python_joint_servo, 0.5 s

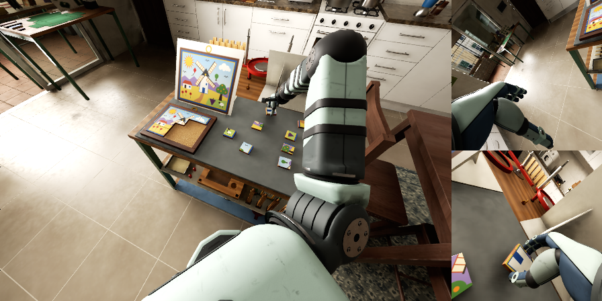R joints 133 28 -28 86 -5 -4 0, 528 -545 62, 0 1 -100, 82 -57 0, 45, tips 12 10 104, 20 68 105, 5 68 105, -8 34 51. L joints 170 63 37 111 75 -8 -42, 453 378 261, 0 1 -100, -99 -15 0, 81, tips 13 10 103, 18 -89 104, 3 -89 105, -11 -90 102. Torso joints 633. Base. Head -30 55. Camera 116 -37 576, 49 -29 -82, -50 -87 0
right.servo_j([2.329, 0.492, -0.485, 1.504, -0.093, -0.073, -0.008])
right.gripper.move(0.045)
right.move_thumb(0.012, 0.010, 0.104)
right.move_index(0.020, 0.068, 0.105)
right.move_middle(0.005, 0.068, 0.105)
right.move_ring(-0.008, 0.034, 0.051)
left.servo_j([2.973, 1.099, 0.645, 1.943, 1.310, -0.143, -0.738])
left.gripper.move(0.081)
left.move_thumb(0.013, 0.010, 0.103)
left.move_index(0.018, -0.089, 0.104)
left.move_middle(0.003, -0.089, 0.105)
left.move_ring(-0.011, -0.090, 0.102)
torso.move(0.633)
base.move(0.000, 0.000, 0.000)
head.move(-0.525, 0.960)

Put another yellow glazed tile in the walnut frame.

right.servo_j([2.401, 0.302, -0.377, 1.747, -0.186, 0.031, -0.165])
right.gripper.move(0.031)
right.move_thumb(0.013, 0.024, 0.102)
right.move_index(0.020, 0.061, 0.104)
right.move_middle(0.005, 0.060, 0.103)
right.move_ring(-0.008, 0.034, 0.048)
